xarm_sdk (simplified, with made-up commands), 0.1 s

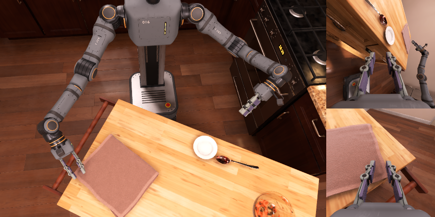R 791 -392 960, 72 37 -58, 46 -89 0, 30. L 599 388 1016, 47 -67 -57, 2 -64 77, 30. Camera 1002 -78 1948, -44 8 -90, 11 99 3
right.set_servo_cartesian([790.6, -392.0, 960.2, 179.6, -54.5, 27.8])
right.set_gripper_position(237)
left.set_servo_cartesian([599.1, 388.0, 1016.3, 126.5, -16.5, 23.2])
left.set_gripper_position(241)

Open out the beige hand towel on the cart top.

right.set_servo_cartesian([795.9, -401.6, 946.6, 179.9, -55.8, 24.4])
right.set_gripper_position(245)
left.set_servo_cartesian([599.2, 387.8, 1016.3, 126.5, -16.5, 23.2])
